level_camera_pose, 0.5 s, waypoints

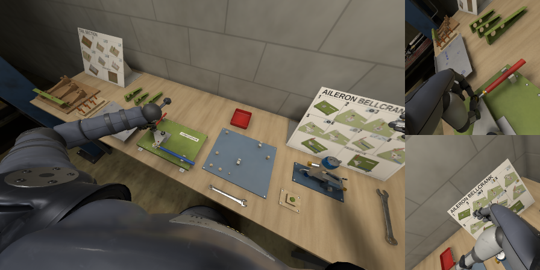R 486 254 212, -49 43 76, 87 29 40, 96, tips 15 -12 123, 21 106 124, 4 106 125, -13 107 122, -28 104 102. L -270 569 427, 0 100 0, 84 0 -55, 2, tips 18 -34 106, 19 -57 108, 7 -43 65, -10 -41 58, -21 -40 52. Base. Head 17 56. Camera 613, 0 83 56, 100 0 0
R622564303451543576587529540096t500500500i500500500m500500500r500500500l500500500 L433642357500600500584500445002t500500500i500500500m500500500r500500500l500500500 B500500500 E500500

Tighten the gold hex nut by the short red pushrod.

R621564303 L433642357500600500501500400000t501491496i502510495m500499498r499497498l500499499
